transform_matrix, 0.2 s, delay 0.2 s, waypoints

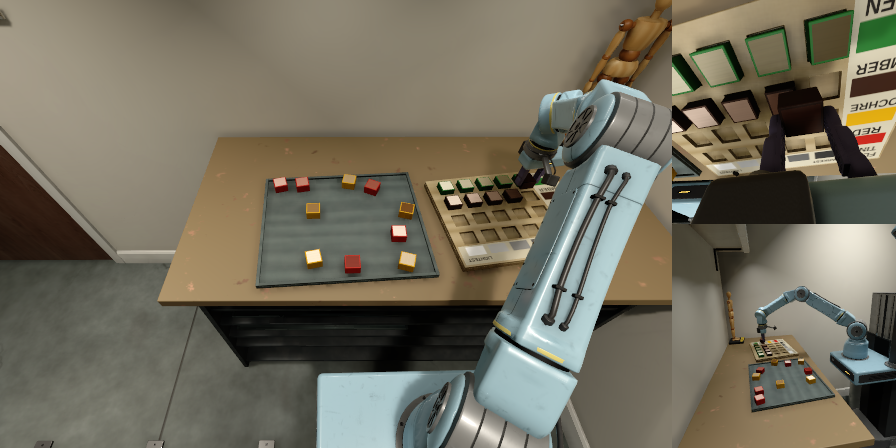R 622 -311 84, 0 0 -100, 13 -99 0, 35. Base. Camera 16 183 662, 63 -1 -78, -2 -100 0
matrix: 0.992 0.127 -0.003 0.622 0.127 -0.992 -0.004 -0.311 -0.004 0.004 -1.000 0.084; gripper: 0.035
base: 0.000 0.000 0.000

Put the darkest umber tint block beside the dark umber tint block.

matrix: 0.989 0.146 0.007 0.616 0.146 -0.989 -0.005 -0.341 0.007 0.006 -1.000 0.072; gripper: 0.000
base: 0.000 -0.001 0.000
